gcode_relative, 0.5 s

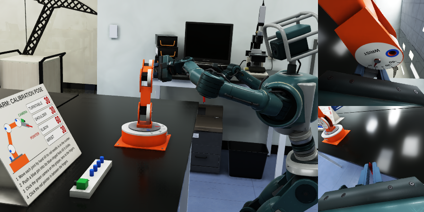R 469 -205 130, 57 58 -58, 71 -70 1, 11. L 649 162 273, 97 -7 -23, 17 -44 88, 28. Base. Camera -89 1782 546, 37 -90 -24, -92 -39 4

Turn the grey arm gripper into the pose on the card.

T1 G91 G1 X0.0 Y0.0 Z0.0 A0.0 B0.0 C0.0 S0.4
T2 G91 G1 X70.2 Y-6.6 Z-26.5 A-0.9 B-0.6 C15.3 S0.0
